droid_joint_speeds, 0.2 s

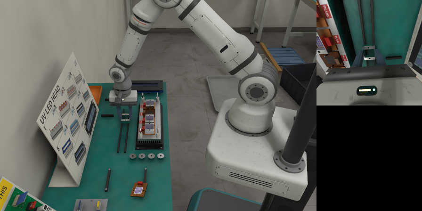R joints -1 43 111 -1 25 70, 554 9 834, 0 0 -100, 93 37 0, 35. Torso joints 541. Base. Camera 86 811 1600, 29 -74 -61, -93 -36 -1

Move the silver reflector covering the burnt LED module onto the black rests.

[0.00, -0.02, 0.01, 0.00, 0.00, 0.00, 0.45, 0.000, 0.000, 0.000, 0.00]
